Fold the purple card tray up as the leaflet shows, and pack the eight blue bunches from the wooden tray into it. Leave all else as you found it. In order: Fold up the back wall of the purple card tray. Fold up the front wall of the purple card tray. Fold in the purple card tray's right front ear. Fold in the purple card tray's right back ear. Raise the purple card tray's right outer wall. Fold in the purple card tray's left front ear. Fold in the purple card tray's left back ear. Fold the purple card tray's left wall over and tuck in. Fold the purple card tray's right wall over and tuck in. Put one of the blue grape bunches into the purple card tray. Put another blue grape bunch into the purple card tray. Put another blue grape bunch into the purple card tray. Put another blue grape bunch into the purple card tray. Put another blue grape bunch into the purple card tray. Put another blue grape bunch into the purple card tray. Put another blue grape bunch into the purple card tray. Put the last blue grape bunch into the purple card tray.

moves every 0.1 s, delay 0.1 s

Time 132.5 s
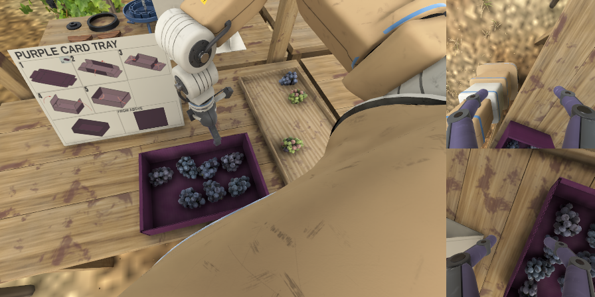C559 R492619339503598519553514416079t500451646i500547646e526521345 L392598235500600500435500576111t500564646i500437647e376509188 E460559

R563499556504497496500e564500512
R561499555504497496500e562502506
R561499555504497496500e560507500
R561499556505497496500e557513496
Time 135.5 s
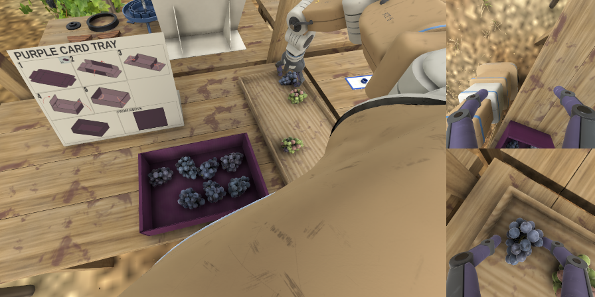C559 R570638414518594530570510429062t500460646i500539646e570544348 L392598235500600500435500576111t500564646i500437647e376509188 E460559

Rt500505500i500495500
Rt500505500i500495500
Rt500505500i500495500
Rt500502500i500496500
Rt500505499i500491499
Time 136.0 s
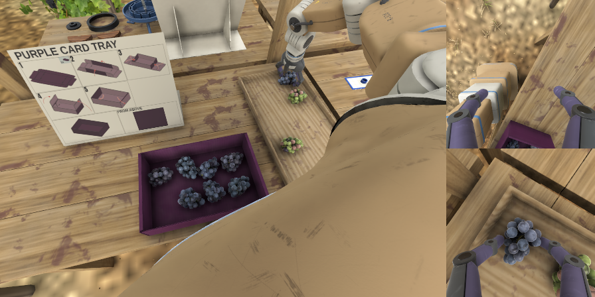C559 R570638414518594531570510429054t500465646i500536647e571544348 L392598235500600500435500576111t500564646i500437647e376509188 E460559

Rt500506499i500489498
Rt500507499i500488498
Rt500507499
Rt500508499
hold
R501497498
hold
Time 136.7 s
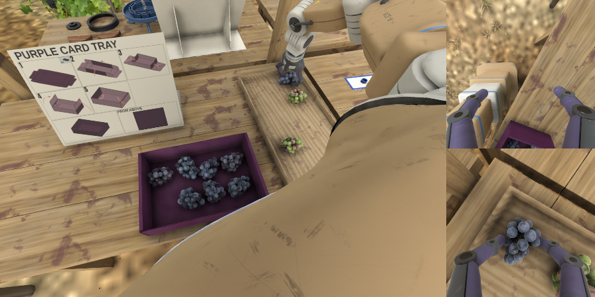C559 R570638414518594531570510429051t500467646i500534647e571544348 L392598235500600500435500576111t500564646i500437647e376509188 E460559

hold
hold
R500478498
R498458497500501500500
R492447489500503500500
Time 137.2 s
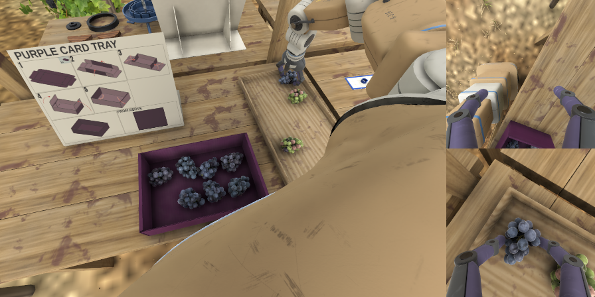C560 R570635414518594531570510429050t500467646i500534647e572541347 L392598235500600500435500576111t500564646i500437647e376509188 E460559

R483447478499505501500
R467464458497509502500
R451484441495514503500e492489502
R443494434494516503500e479486506
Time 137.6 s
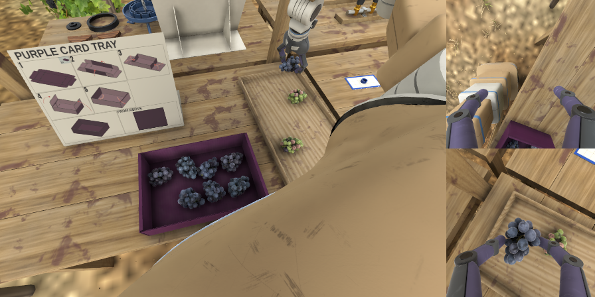C559 R562616405518594528564511424050t500467646i500534647e579532346 L392598235500600500435500576111t500564646i500437647e375509188 E460559

R442497432494516503500e468480508
R444498431494516503500e460480508
R444499429494517503500e453482507
R445499430494517503500e449484504
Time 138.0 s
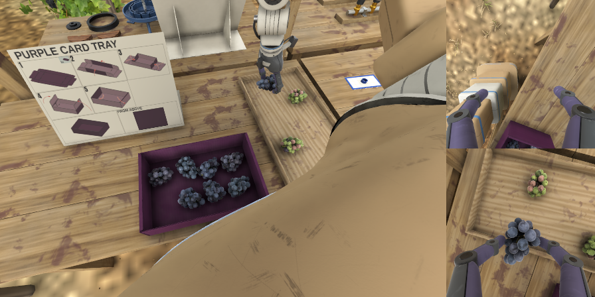C559 R537615377518597518545508411050t500467646i500534647e569524348 L392598235500600500435500576111t500564646i500437647e376509188 E460559

R445499431494517503500e445485500
R445499432493517504500e445491496
R445499431493516504500e447499494
R444499430494516504500e444505490
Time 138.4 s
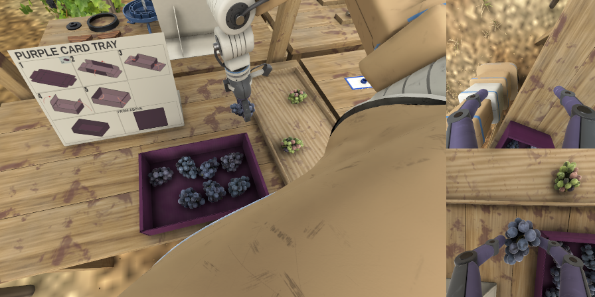C559 R513615349516598507521503402050t500467646i500534647e547518349 L392598235500600500435500576111t500564646i500437647e376509188 E460559

R444499430494517504500e445506486
R444499430494517504500
R445499431494516504500
R445499431494516504500
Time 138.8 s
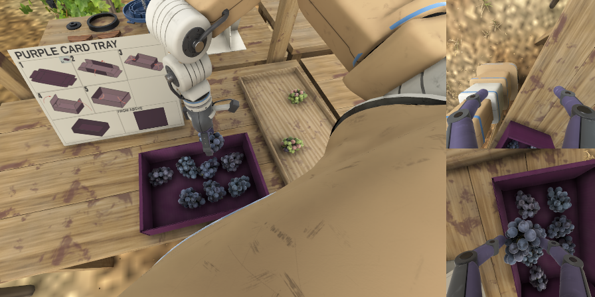C559 R488615320511599497497497400050t500467646i500534647e523520343 L392598235500600500435500576111t500564646i500437647e376509188 E460559

R447502433494516504500
R452512439495514503500
R461525450496512503500
R478539471497507503500e480529479
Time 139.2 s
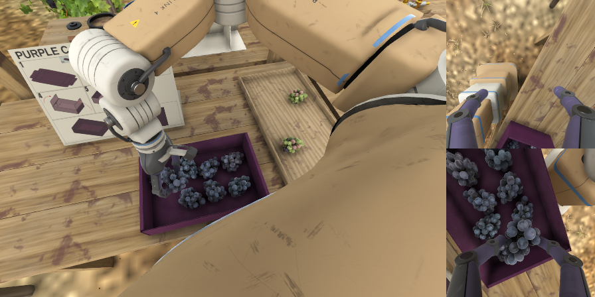C559 R465617293506599488475490404050t500467646i500533647e502527330 L392598235500600500435500576111t500564646i500437647e376509189 E460559

R494546489e492533490
R500539498e499532496
R502527500
R502514499
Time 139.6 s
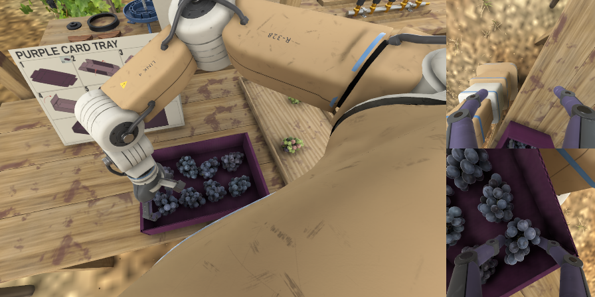C559 R459636285503599485470486406050t500467646i500533647e496542323 L392598236500600500435500576111t500564646i500437647e376509189 E460559

hold
hold
hold
hold
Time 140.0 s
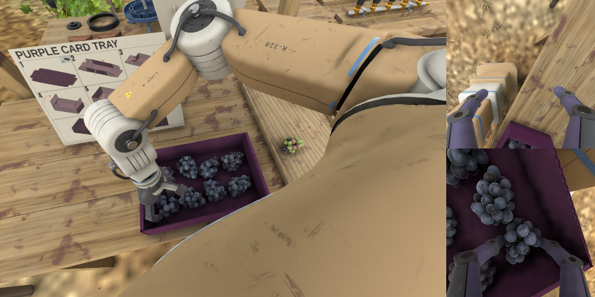C559 R459638285503599485470487406049t500467646i500533647e496543323 L392598235500600500435500576111t500564646i500437647e376509189 E460559

hold
Rt500504499i500493499
R501497500t500501500i500497500
R501488500t500499500i500501500
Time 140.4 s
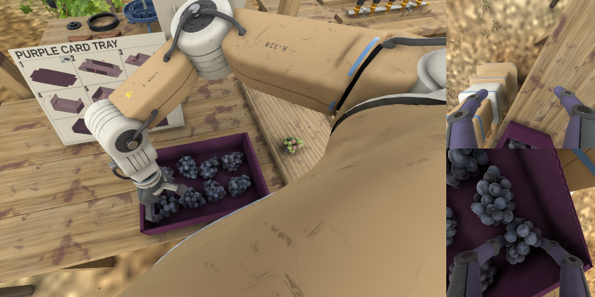C559 R459638285503599485470486406049t500467646i500533647e496543323 L392598236500600500435500576111t500564646i500437647e376509189 E460559

R502476500t500497500i500503500
R502462500t500495500i500505500
R503452502t500484500i500516500
R511449508t500479500i500520500e511461510
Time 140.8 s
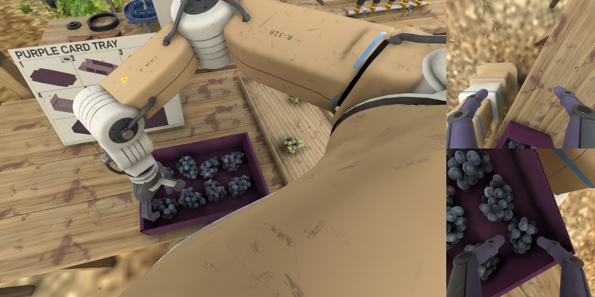C559 R459629285502599485470486406055t500464646i500536647e497537325 L392598236500600500435500576111t500564646i500437647e376509189 E460559

R520450517501500500500e520455516
R531456528502500500500e531460522
R539462535503500500500e540467526
R543465539503500500500e547464523
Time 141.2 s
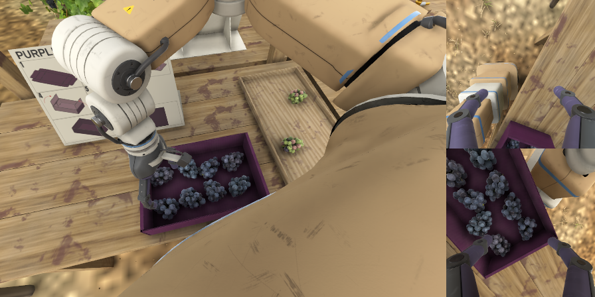C559 R469606294501599488470489405095t500443646i500555647e511517335 L392598236500600500435500576111t500564646i500437647e376509189 E460559

R543467538503500499500e549466518
R538471533503500499500
R529478525
R517487515501500499500
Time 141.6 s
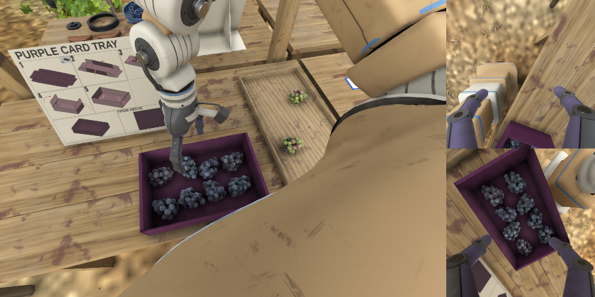C559 R485594309500600492470493405096t500443646i500556647e530506341 L392598235500600500435500576111t500564646i500437647e376509188 E460559

hold
hold
R501499499
hold
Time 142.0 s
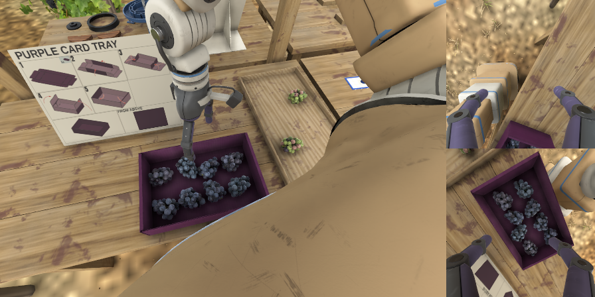C559 R487592312501600493470493405096t500443646i500556647e532505342 L392598235500600500435500576111t500564646i500437647e376509188 E460559

hold
R502500500
R503500501
hold
hold
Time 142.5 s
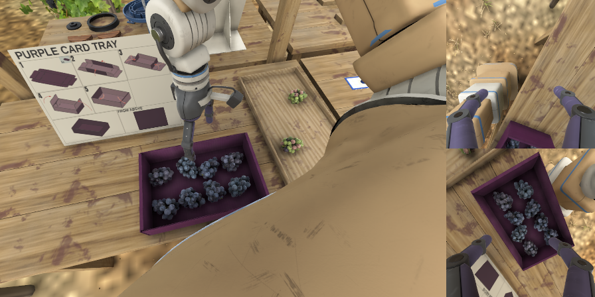C559 R488592312501600493470493405096t500443646i500556647e532506342 L392598235500600500435500576111t500564646i500437647e376509188 E460559

hold
hold
hold
hold
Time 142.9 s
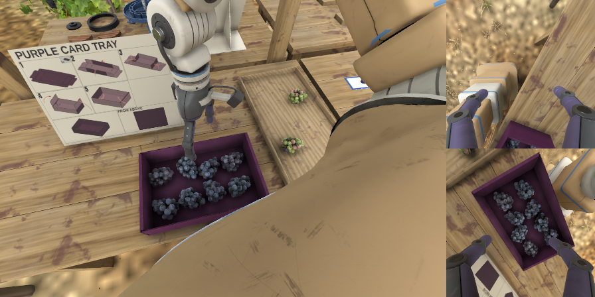C559 R488592312501600493470493405096t500443646i500556647e532506342 L392598235500600500435500576111t500564646i500437647e376509188 E460559

hold
hold
hold
hold
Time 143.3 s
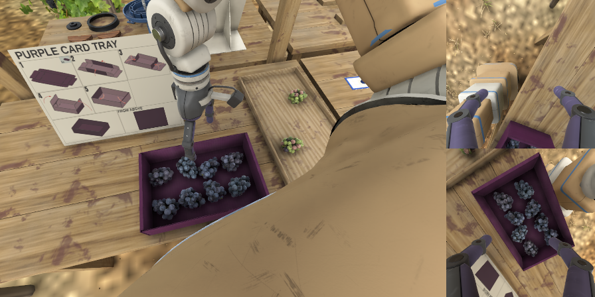C559 R488592312501600493470493405096t500443646i500556647e532506342 L392598235500600500435500576111t500564646i500437647e376509188 E460559

done
